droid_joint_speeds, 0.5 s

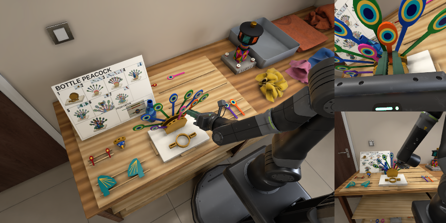R joints -46 19 127 49 -37 6, 430 179 171, 87 25 -43, 0 -87 -50, 9. Torso joints 377. Base. Camera 62 513 944, 46 -27 -85, -48 -88 2

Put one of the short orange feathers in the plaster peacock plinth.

[-0.06, 0.13, -0.01, -0.04, -0.10, 0.11, 1.00, 0.000, 0.000, 0.000, 0.000]
